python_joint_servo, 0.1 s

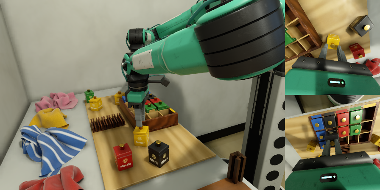R joints 64 35 -77 114 69 -96 58, 491 -111 930, 0 0 -100, -29 96 0, 15. L joints 74 41 -98 109 72 -77 53, 509 160 866, 0 -1 -100, 31 95 -1, 32. Torso joints 696. Base. Camera 527 753 1187, -5 -93 -35, -100 7 -6
right.servo_j([1.113, 0.611, -1.350, 1.989, 1.203, -1.671, 1.019])
right.gripper.move(0.015)
left.servo_j([1.287, 0.711, -1.706, 1.907, 1.254, -1.337, 0.930])
left.gripper.move(0.032)
torso.move(0.696)
base.move(0.000, 0.000, 0.000)

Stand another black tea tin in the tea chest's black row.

right.servo_j([1.106, 0.612, -1.354, 1.984, 1.195, -1.664, 1.014])
right.gripper.move(0.000)
left.servo_j([1.278, 0.707, -1.709, 1.896, 1.247, -1.330, 0.926])
